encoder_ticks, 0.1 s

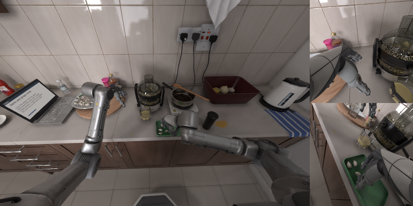R joints 31 45 -57 133 24 -74 46, 501 -101 19, 0 0 -100, 83 56 0, 10, tips 17 32 123, 18 70 124, 7 47 80, -11 44 71. L joints 31 12 -3 111 24 -92 42, 685 176 133, 8 -50 -86, -99 -15 -1, 101, tips 9 7 134, 25 -110 136, 6 -110 136, -11 -110 132. Torso joints 794. Base. Head -3 43. Camera 138 -4 598, 73 -4 -68, -5 -100 0
2396,2566,1395,3560,2321,1201,2575,10,17,32,123,18,70,124,7,47,80,-11,44,71,2395,2187,2009,3315,2320,1007,2528,101,9,7,134,25,-110,136,6,-110,136,-11,-110,132,794,0,0,2048,2015,2536

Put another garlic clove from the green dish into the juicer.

2388,2558,1389,3542,2307,1215,2570,10,16,32,123,18,69,124,7,47,80,-11,44,71,2395,2187,2009,3315,2320,1007,2528,101,9,8,134,25,-110,136,6,-110,136,-11,-110,132,795,0,0,2048,2015,2536
